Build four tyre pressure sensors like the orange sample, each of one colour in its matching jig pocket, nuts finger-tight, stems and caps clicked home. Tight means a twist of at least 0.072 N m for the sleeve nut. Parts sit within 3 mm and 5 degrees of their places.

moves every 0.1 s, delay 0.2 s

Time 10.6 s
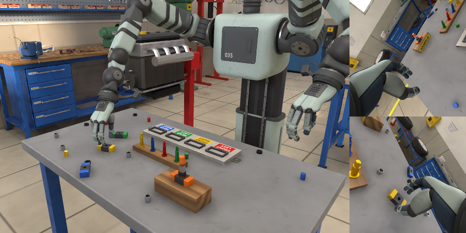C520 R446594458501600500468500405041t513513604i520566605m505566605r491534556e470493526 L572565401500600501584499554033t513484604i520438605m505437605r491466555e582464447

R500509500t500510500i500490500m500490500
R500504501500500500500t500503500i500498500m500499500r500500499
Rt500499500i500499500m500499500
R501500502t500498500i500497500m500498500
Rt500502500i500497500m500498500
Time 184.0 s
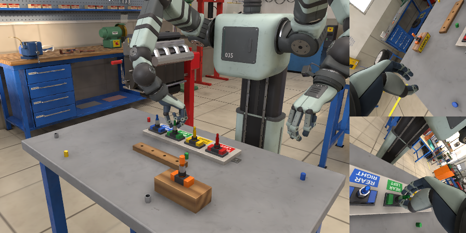C520 R501589474501600500599499516009t513529604i520550605m505551605r492534555e486487511 L573566401500600501584499553022t512478605i520444605m505444605r491466555e591461447

R501500502499555500500t501504499
R501500502499556500500t501505498i500497499m500498499r500500498
R501500502500556500500t502506498i500496498r500500498
R501500501500556500500t502507498m500497499r500500498
R501500501500557500500t502508498i499495499m500496499r500500498
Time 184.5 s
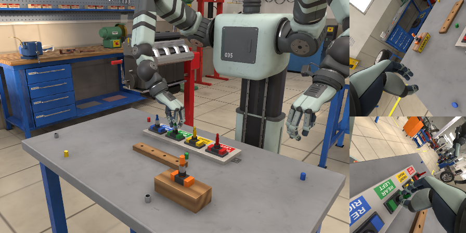C520 R501589474501600500572500430008t512529603i520550605m505550604r492534551e477481526 L572566401500600501585499553022t512478605i520444605m505444605r491466555e591461447

R501500501499555500500i499496499r500500498
R502500500500549500500i499495499r500501498e515494485
R502500500500543501500t503508498e514499482
R501501500500540501500r500501499e518503476
R500500500500538501500
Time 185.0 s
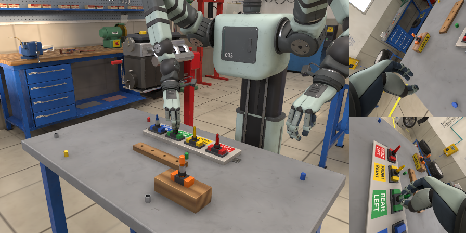C520 R502589474502600501495501400007t512530603i520550605m506549604r492534549e480477525 L572566401500600501584499553022t512478605i520444605m505444605r491466555e591461447

R501500500500537500500e540501463
R501500500500537501500i498494498m499496499r500501499e531510466
R501500500500542501500e529517468
R500500500500547501500
R500500500500553500500
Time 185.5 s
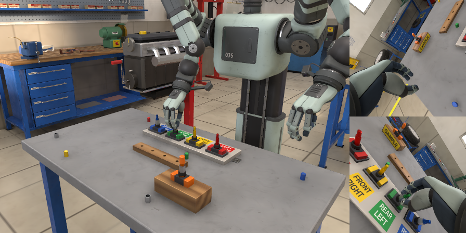C520 R502589474502600500429501430007t512530604i520550605m505549605r492536547e497480507 L573566401500600501584499553022t512478605i520444605m505444605r491466555e591461447

R501500500500556500500
R501501500501557500500e516521482
R501501500501558500500
R500501501501558500500e511521487
R500500501500557500500
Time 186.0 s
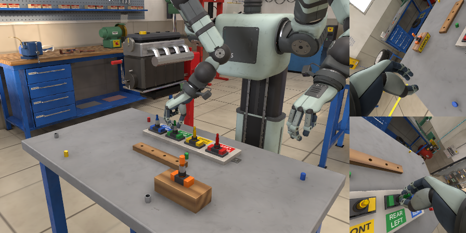C520 R502589473501600500402501520006t512530604i519550605m505548605r492536547e509488497 L573566401500600501584499553022t512478605i520444605m505444605r491466555e591461447

R501500501500553499500e505518492
R500501501500548499500
R500500501500533500500e502512495
R500500501500515500500
Rm500499499
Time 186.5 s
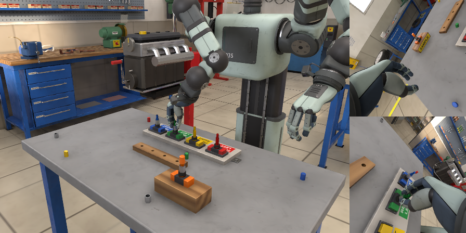C520 R501589473501600500452500588006t512530604i519550605m505548605r492536547e511497494 L572566401500600501584499553022t512478605i520444605m505444605r491466555e591461447

Rt501505499i500495499m501500500
Rt501506498i500495498m500499499
Rt501505499i500495499m500499500
Rt501502499i499498499
Rt501500500i499500500m499500500
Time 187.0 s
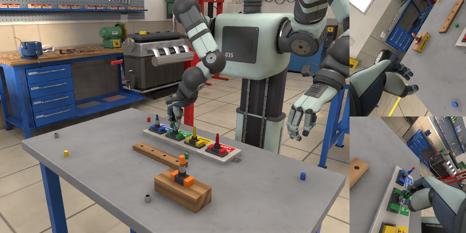C520 R501589473501600500454500589007t512530604i520550605m505549605r492536547e511497494 L572566401500600501584499553022t512478605i520444605m505444605r491466555e591461447

Rt500499500i499501500m500501500
hold
Rt500499500i500501500m500502500
Rt500498500i500502500m500502500
Rt500497500i500504500m500503500
R500499502i500503500
Rm500503500r500499503
Rt500498500r500499504
Rm501502500r500499504
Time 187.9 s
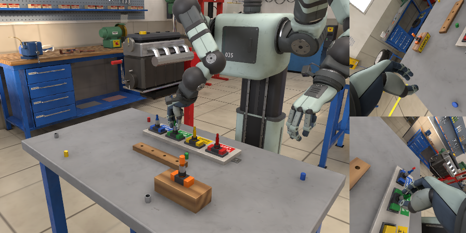C520 R501590473501600500454500589015t512526604i520555606m505553605r492536547e511497494 L572566401500600501585499553022t512478605i520444605m505444605r491466555e591461447

R500498502r500499505
R500497501r500499504
R500497501r500499504
R500498502500488500500r500500502
R500499503500471500500e500492503
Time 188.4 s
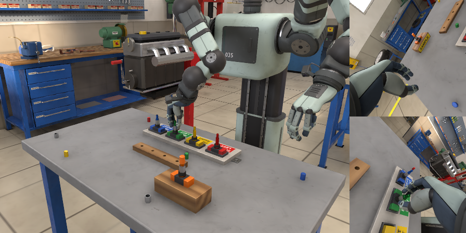C520 R501589473501600500454500589018t512524604i520555606m505555605r492534554e511496494 L572566401500600501585499553022t512478605i520444605m505444605r491466555e591461447

R501499502500457500500
R501499502499450500500
R500499502499447500500
R500500502499446500500
R500500502500447501500e485487511
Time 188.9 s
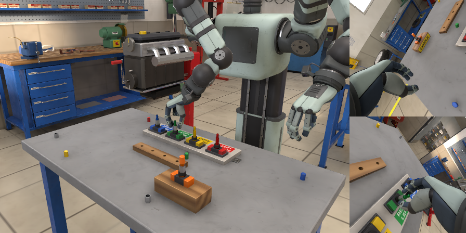C520 R502589473501600500410501544018t512524604i520555606m506555605r492534555e512487497 L573566401500600501585499553022t512478605i520444605m505444605r491466555e591461447

R500500502500447501500
R500500502500446500500e473490516
R500499502499446500500
R500499502499451500500
R500499502500457500500e466488530
